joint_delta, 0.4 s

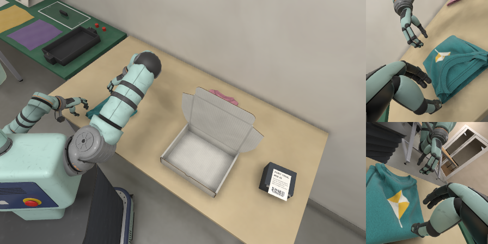R joints 114 59 -137 84 -10 64 45, 505 -207 904, -3 16 -99, -17 97 16, 42, tips 13 12 105, 18 67 105, 4 67 105. L joints 41 12 -42 124 55 -115 66, 402 -43 889, 8 -6 -99, -77 63 -10, 36, tips 12 -15 104, 18 -64 105, 3 -64 105. Torso joints 217. Base. Camera -227 -455 1745, 54 -7 -84, -5 -100 5

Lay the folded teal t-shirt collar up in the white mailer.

R407458586362337679394499t500500500i500500500m500500500 L542502421454472575513501t500500500i500500500m500500500 B500500500
